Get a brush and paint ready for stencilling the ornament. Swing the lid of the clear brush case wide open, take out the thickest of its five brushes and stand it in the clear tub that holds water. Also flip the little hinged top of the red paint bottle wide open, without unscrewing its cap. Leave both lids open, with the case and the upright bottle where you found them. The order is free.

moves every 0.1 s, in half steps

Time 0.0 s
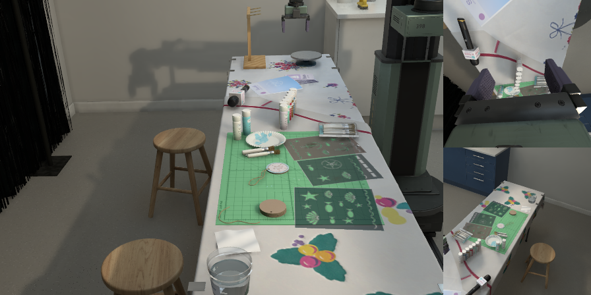C526 R577621804500600500600500493094e602572800

R500500500500500500460
R490500480502502502460
R476500448502506504460
R466500418504510504500
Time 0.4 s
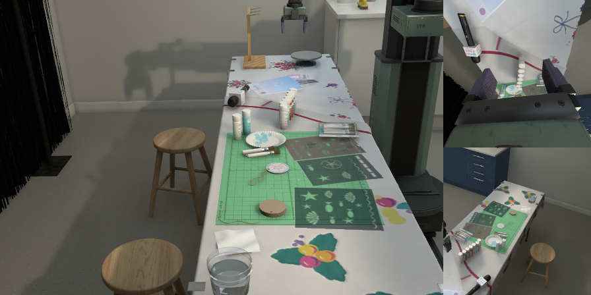C526 R574621797498600502600502490079e600572795

R461500400504512506464
R461500390504514508500
R467500386502514510500
R473498384500512510500
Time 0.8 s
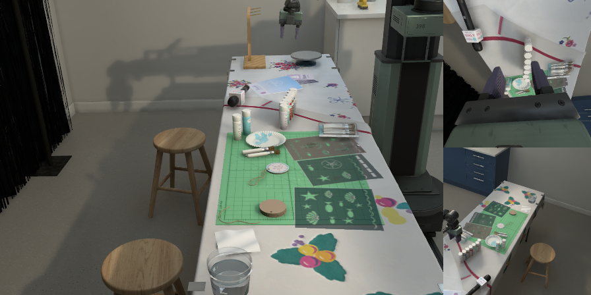C526 R566621772492600505598509480050e594572774

R477498382500512510500
R481498380500512510500
R487498382498512510500
R493498396496510508500
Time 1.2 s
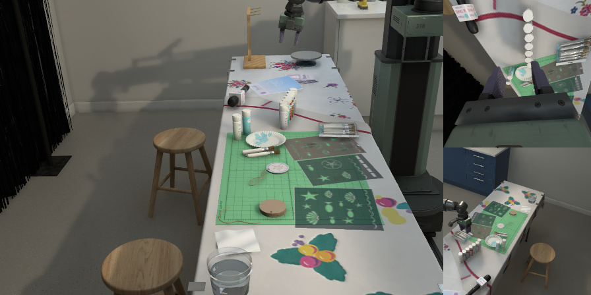C526 R562620746486599506595515471050e593572752

R496498420496506506500
R498498454498504504500
R500500482
hold
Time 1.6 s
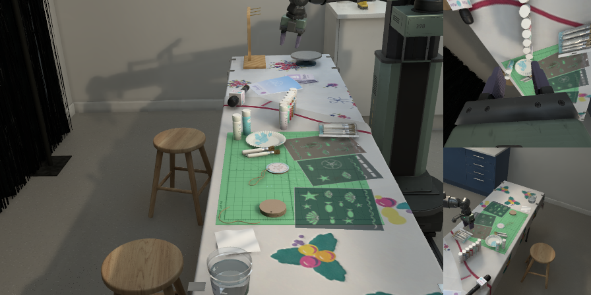C526 R562620738484598506593517469050e593572742

hold
hold
R500502502
R500512502e500512502
R500524500e500524500
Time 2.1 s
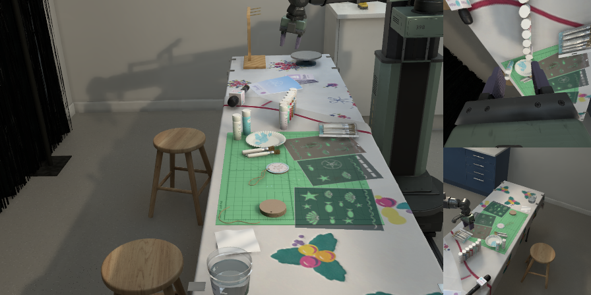C526 R562622738484598506593517469050e593573742

R500536500e500536500
R500546500e500542500
R500556500e498544500
R500558500e498544500
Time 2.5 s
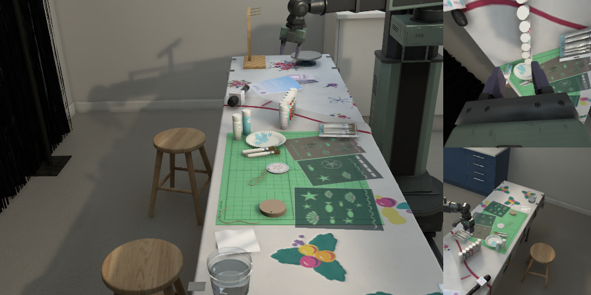C526 R562632738484599505594517469050e593582742

R500554500e500542500
R500556500e500542500
R500554500e500542500
R500556500e500542500
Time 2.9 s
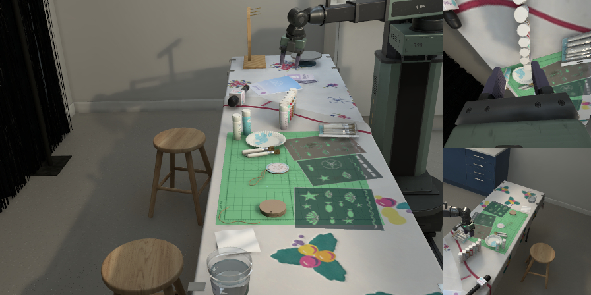C526 R562642738484599505594517469050e593592742

R500554500e500542500
R500556500e500542500
R500556500e500542500
R500556500e500542500
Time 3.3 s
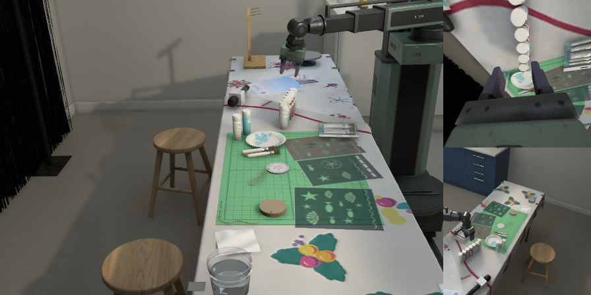C526 R562650738484599505594517469050e593602742

R500554500e500542500
R500554500e500542500
R500550500e502542500
R500540500e502540500
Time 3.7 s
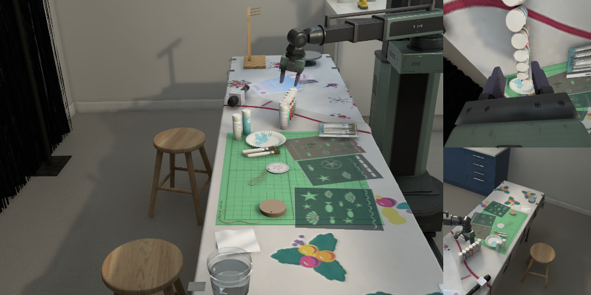C526 R562661738484599505593517469050e593612742

R500524500e502524500
hold
hold
hold
hold
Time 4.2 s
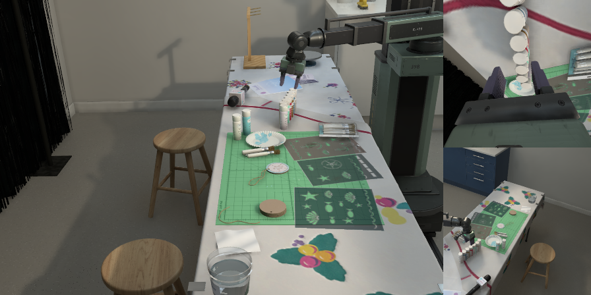C526 R562663738484598506593517469050e593615742

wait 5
R500502500
R500512500e500512500
R500528500e500528500
R500544500e500538500
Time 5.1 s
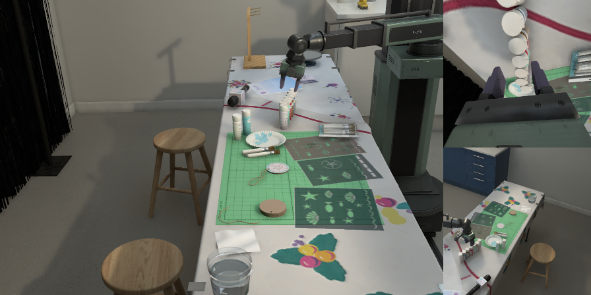C526 R562667738484599506593517469050e593618742

R500550500e500544500
R500548500e500544500
R500540500e502540500
R500522500e502522500
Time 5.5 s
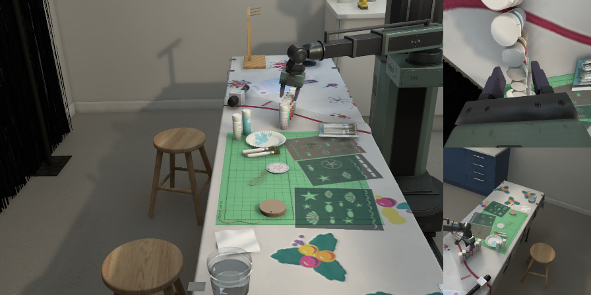C526 R562677738484598506593517469050e593628742

hold
hold
R498500498500504500500
R498500496500508500494
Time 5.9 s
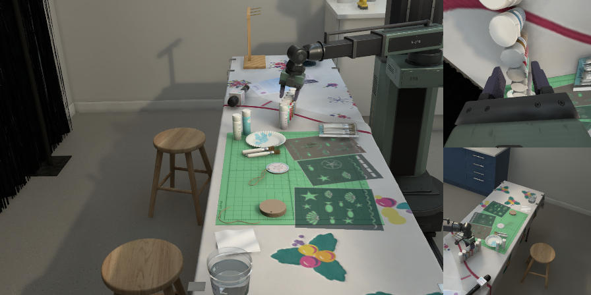C526 R561677737484598506593517467050e593629742

R498500496
hold
R500500500500500500494
hold
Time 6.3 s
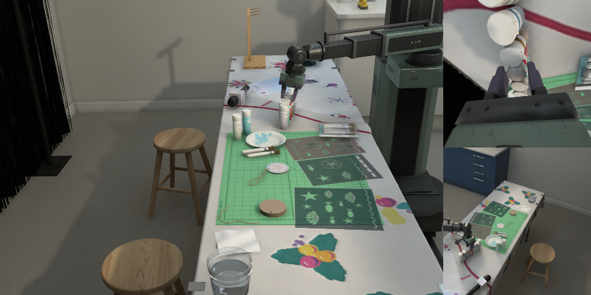C526 R561677737484598506592517466038e593629742

R500500500500500500494
hold
R500500500500500500494
hold
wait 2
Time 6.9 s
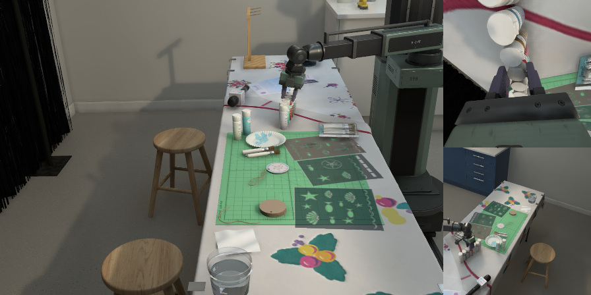C526 R561677737484598506592517466034e593629742

R500500500498500494500
R498502500496500490500
R498504500494500488500
R500504500494500486500
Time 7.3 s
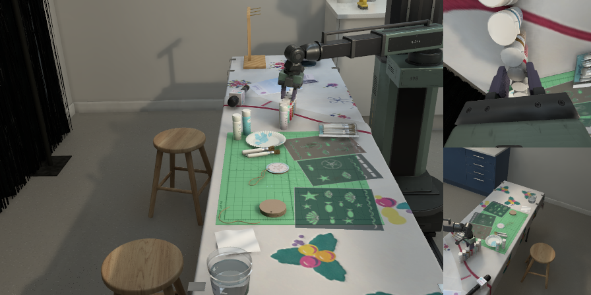C526 R561677737489599504593511465034e590629742

R500504500494500486500
R498502500496500486500
R498502500496500486500
R500502500494500484500
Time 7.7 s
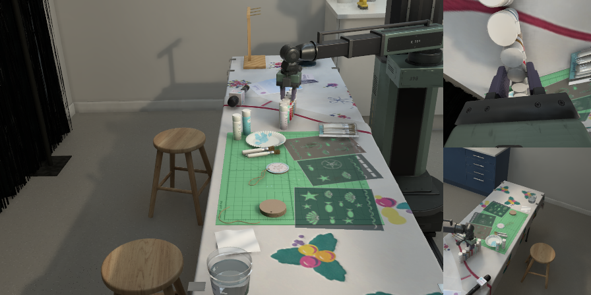C526 R561677737499600501594502465034e586629744

R502500500494500484500
R500500500494500484500
R500500498494500486500
R500500498496500488512
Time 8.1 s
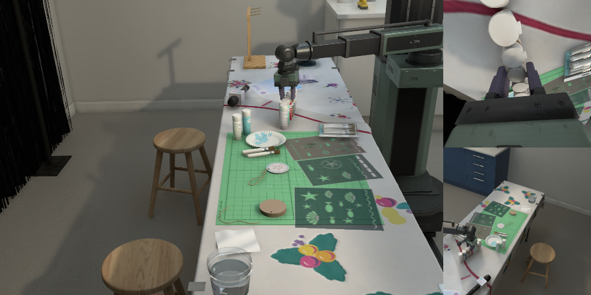C526 R561677737508600497593491465034e581629745

hold
hold
R500500500
hold
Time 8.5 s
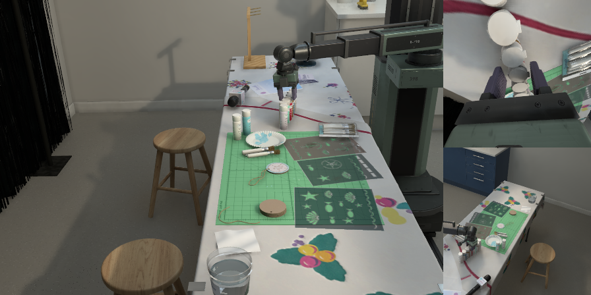C526 R561677737511599496593488465046e580629745

hold
hold
hold
R502500500504500512500
R502502500510500524500
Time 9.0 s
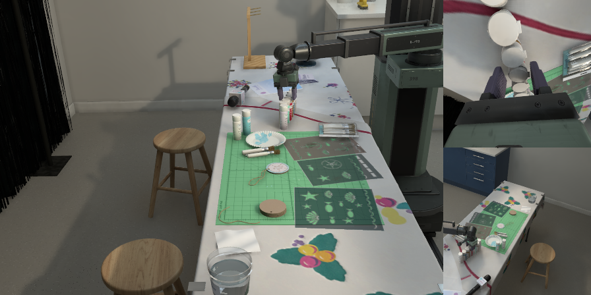C526 R561677737508600497593492465046e582629745

R504500500512500530500
R502500498510500528500
R500498498506500518500
hold
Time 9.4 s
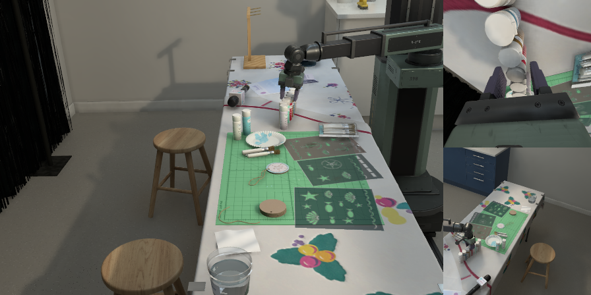C526 R562677737489599504593512465046e591629742

hold
R502500500500500500494
hold
hold
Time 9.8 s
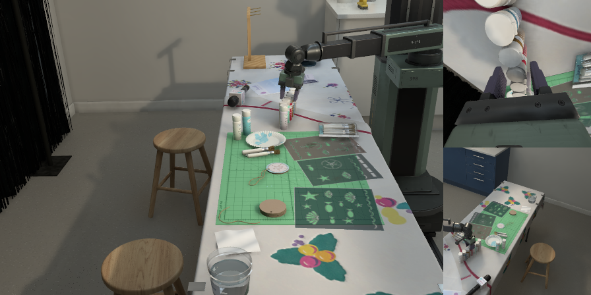C526 R562677737488599504593512465046e591629742

hold
R500500500500500500494
hold
R500500500500500500494
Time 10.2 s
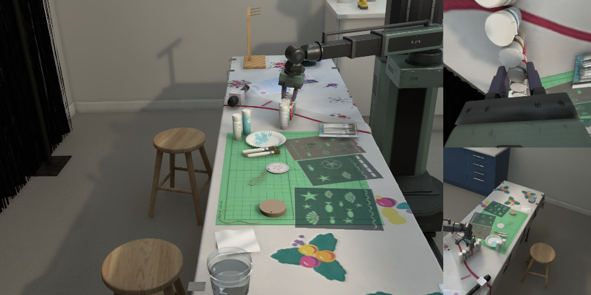C526 R562677737488599504593512465035e591629742

hold
R500500500500500498494
R500502500496500490500
R500502502494500482500
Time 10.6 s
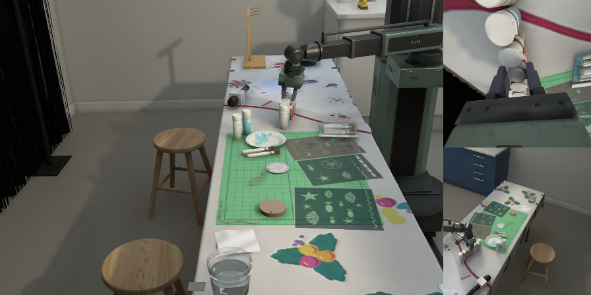C526 R562677737491600503593510465034e590629743

R500502500492500478500
R500502500492500476500
R500500500492500476500
R500500500492500480516
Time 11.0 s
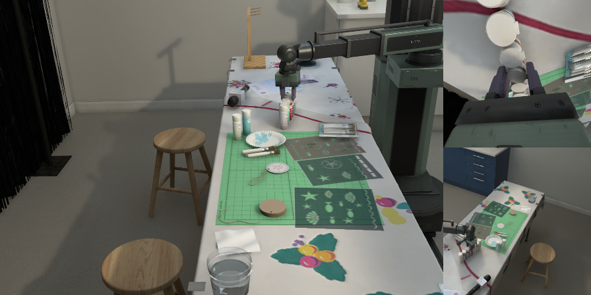C526 R562677737504600499594495465034e582629744

R500498500494500486500
hold
hold
hold
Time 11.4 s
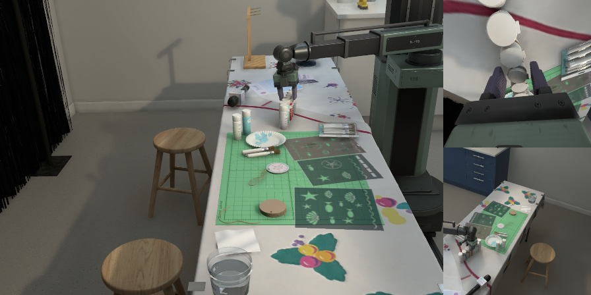C526 R562677737512599496593487466050e580629745

hold
hold
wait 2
R500494500
R500488500
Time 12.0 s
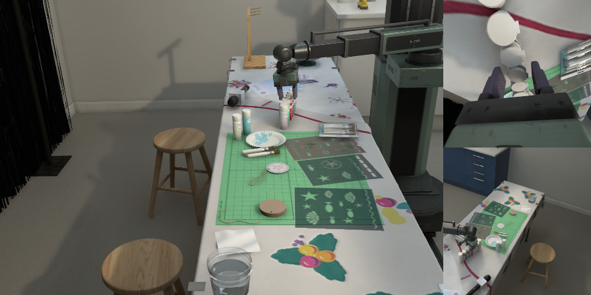C526 R562676737512599495593487465050e580628745

R500490500
hold
hold
R500502500506500514500
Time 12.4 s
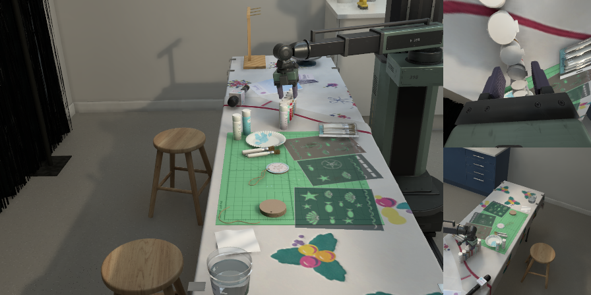C526 R561675737511599496593488465050e580627745

R500504500510500528500
R502500500512500532500
R500496500512500532500
R498494500512500530500
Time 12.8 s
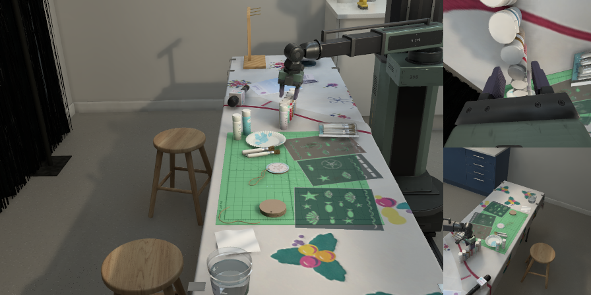C526 R562675737487599505593514465050e590627742

R494494502510500524500
R490494502506500516500
R488494504504500512500
R490490504506500518500
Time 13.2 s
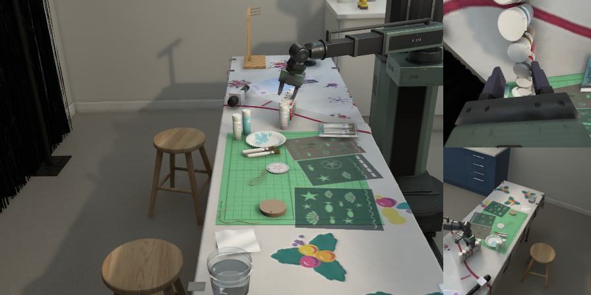C526 R560674738476597509591526466050e595627741

R494486502510500528500
R496482502510500528500
R494480504510500526500
R490482504508500522500
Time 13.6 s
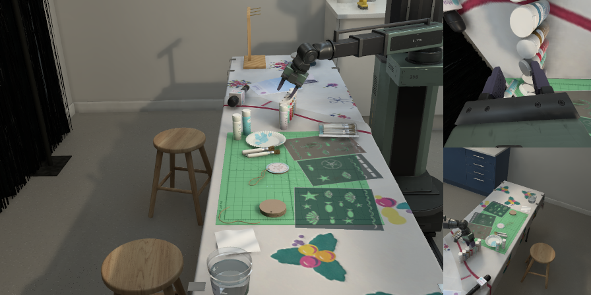C526 R558670738455588517582548469050e602627739

R490484504506500520500
R488486504506500516500
R488490504504500510500
R492494502502500504500
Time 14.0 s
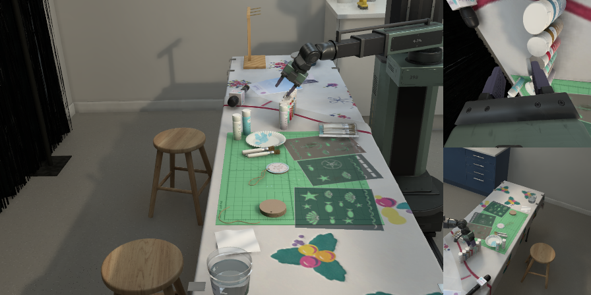C526 R555667739447582520577557471050e605627738

hold
R500500500
hold
hold
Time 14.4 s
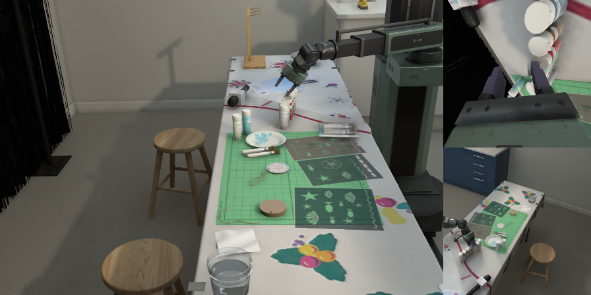C526 R555667739447582520577557471050e604627738

hold
R514508496498500494500
R528514490494500486500
R528520490490500476500
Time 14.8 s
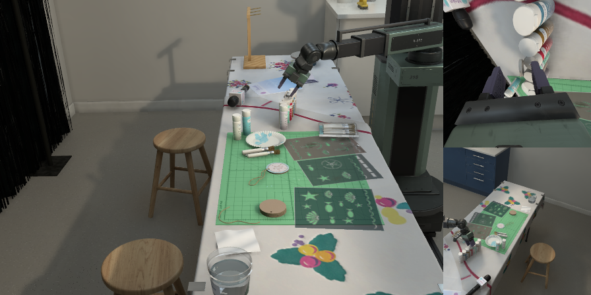C526 R559669738453587517581550470050e605627738

R520526492488500470500
R512526494488500466500
R506522498488500464500
R502516500486500464500
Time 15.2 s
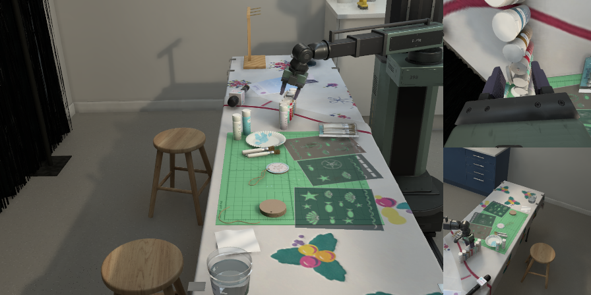C526 R562674737477597509591525466050e598627740

R500512500486500466500
R498508500488500466500
R496504500488500466500
R494500502486500466500
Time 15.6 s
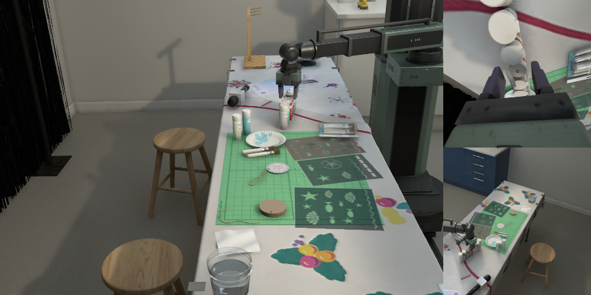C526 R561676737503600499594497465050e586627744

R494496504486500466490
R488492504488500468500
R482490506490500470466
R482490508492500476500
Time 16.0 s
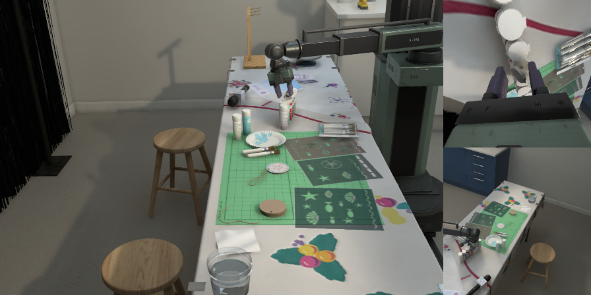C526 R558674738526596490590472466033e571627748

R484490508492500482500
R488494504496500490500
R490498502500500496500
hold
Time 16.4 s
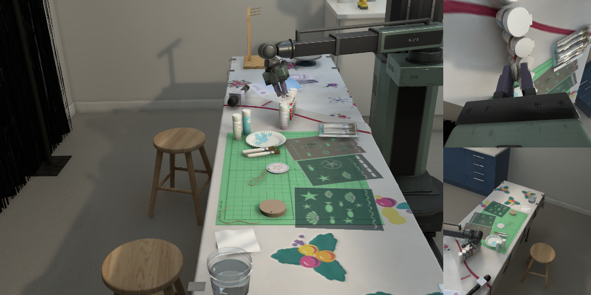C526 R556673739532594488588466467016e565627750

hold
R500500500500500500497
hold
hold
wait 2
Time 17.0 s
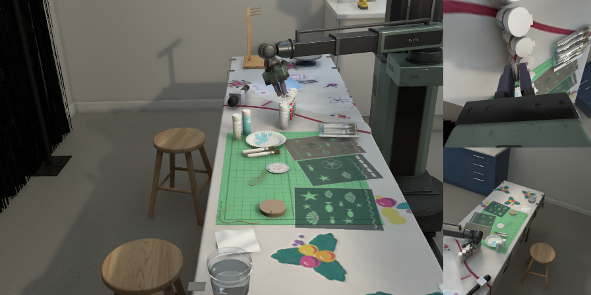C526 R556673739532594488588466467013e564627750

hold
hold
hold
R500500500500500500540
R500500500500500500540
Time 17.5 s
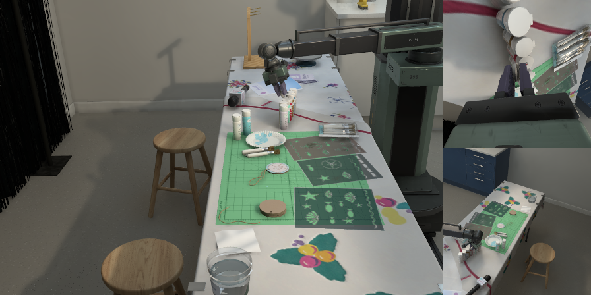C526 R556673739532594488588466467013e564627750

R500500500500500500540
R500500500500500500540
R500500500500500500540
R500500500500500500540
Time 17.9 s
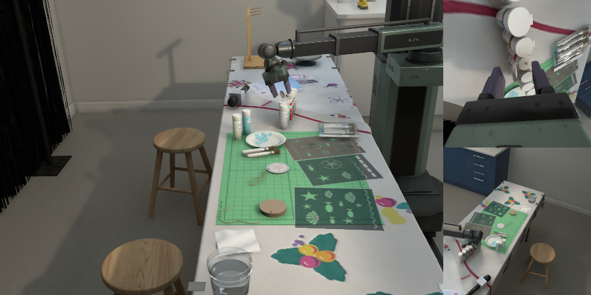C526 R556673739532594488588466467055e564627750

R500500500500500500529
hold
hold
hold
hold
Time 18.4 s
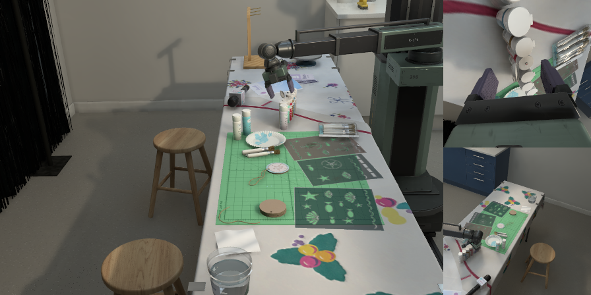C526 R556673739532594488588466467080e564627750

R504504500502500506500
R508510498506500516500
R510512496508500524500
R510512496510500528500
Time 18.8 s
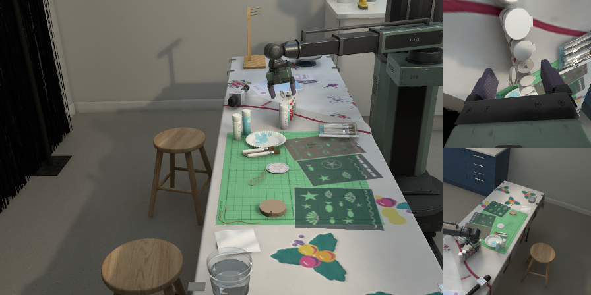C526 R557675739519598493592479466080e571627748

R508510498512500530500
R502506498512500532500
R500502498512500534500
R502498500514500534500
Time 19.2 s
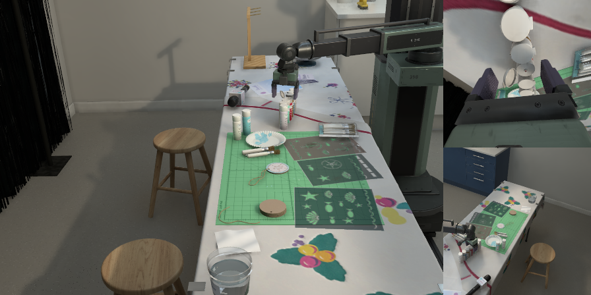C526 R558676738494600502594506465080e583627744

R502494500514500534500
R502490498512500534500
R504486500512500534500
R504482500514500534500
